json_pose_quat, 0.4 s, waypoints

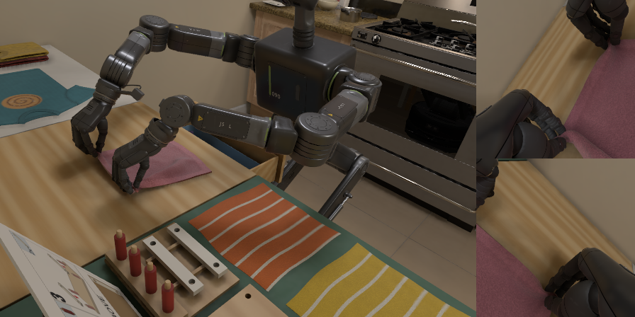R 685 -192 185, 0 0 -100, 99 14 0, 0, tips 15 38 124, 22 52 126, 4 51 125, -12 51 122, -29 53 110. L 686 -7 186, 6 3 -100, -86 51 -3, 2, tips 15 -38 124, 21 -55 126, 4 -54 125, -13 -51 122, -29 -53 110. Base. Camera 1048 650 739, -63 -56 -54, -70 70 9
{"right": {"position": [0.685, -0.192, 0.185], "rotation": [0.000, 0.657, 0.754, -0.001], "gripper": 0.000, "thumb": [0.015, 0.038, 0.124], "index": [0.022, 0.052, 0.126], "middle": [0.004, 0.051, 0.125], "ring": [-0.012, 0.051, 0.122], "little": [-0.029, 0.053, 0.110]}, "left": {"position": [0.686, -0.007, 0.186], "rotation": [0.032, -0.496, 0.868, 0.000], "gripper": 0.002, "thumb": [0.015, -0.038, 0.124], "index": [0.021, -0.055, 0.126], "middle": [0.004, -0.054, 0.125], "ring": [-0.013, -0.051, 0.122], "little": [-0.029, -0.053, 0.110]}, "base": [0.000, 0.000, 0.000]}

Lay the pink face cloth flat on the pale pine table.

{"right": {"position": [0.688, -0.193, 0.200], "gripper": 0.036, "thumb": [0.015, 0.021, 0.124], "index": [0.021, 0.072, 0.125], "middle": [0.004, 0.072, 0.125], "ring": [-0.012, 0.071, 0.122], "little": [-0.028, 0.073, 0.109]}, "left": {"position": [0.688, -0.004, 0.200], "gripper": 0.038, "thumb": [0.015, -0.020, 0.124], "index": [0.021, -0.073, 0.125], "middle": [0.004, -0.073, 0.125], "ring": [-0.012, -0.072, 0.121], "little": [-0.027, -0.073, 0.110]}}
